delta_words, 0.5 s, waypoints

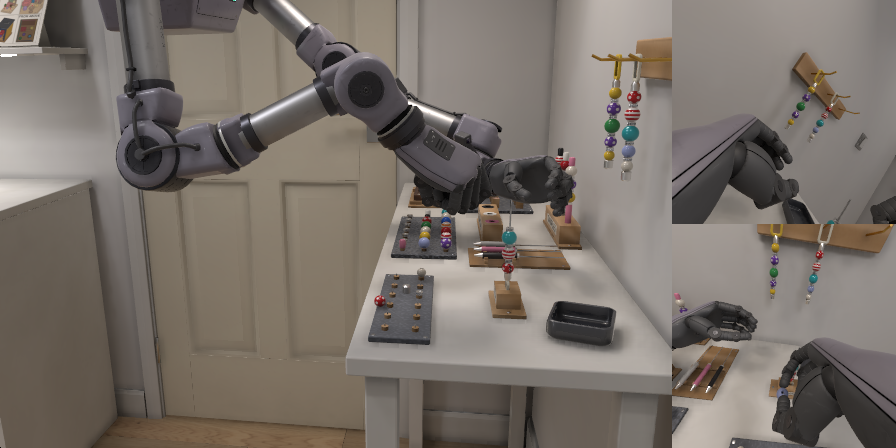R 159 207 855, 12 90 42, 91 7 -40, 2, tips 15 34 108, 22 58 110, 5 43 69, -12 41 61, -27 39 55. L 296 196 917, -17 19 -97, -93 29 22, 21, tips 15 -29 125, 22 -65 126, 5 -65 125, -12 -65 122, -32 -65 109. Base. Camera 338, -1 25 97, 100 2 0

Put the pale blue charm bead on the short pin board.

R left 40 down 83 away 20 tipaway 0 close 2t500503500i500499499m500500500r500500501l500500500 L right 0 close 1t500499500i500501500m500500500r500500500l500500500 B500500500
